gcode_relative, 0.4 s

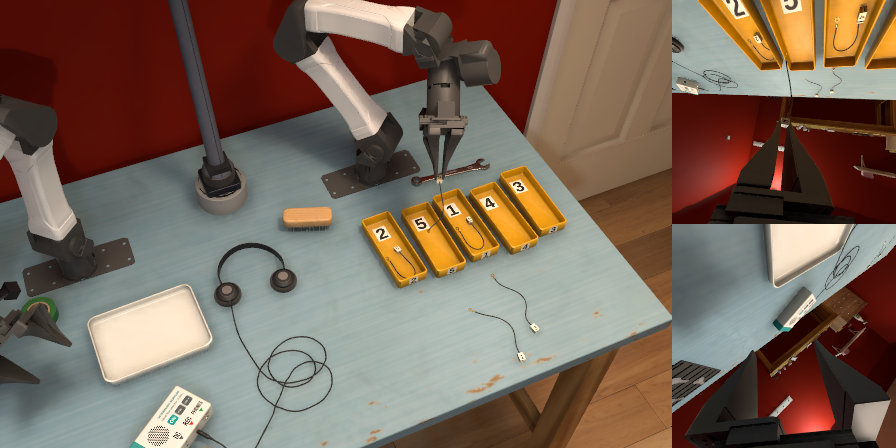R 316 -369 115, 61 55 -57, -23 81 53, 75. L 246 341 168, 71 -32 -62, 42 91 1, 9. Camera 1048 -201 1189, -58 25 -77, 39 92 0

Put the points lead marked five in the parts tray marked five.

T2 G91 G1 X0.2 Y-6.5 Z-42.9 A0.9 B3.5 C-0.1 S6.7
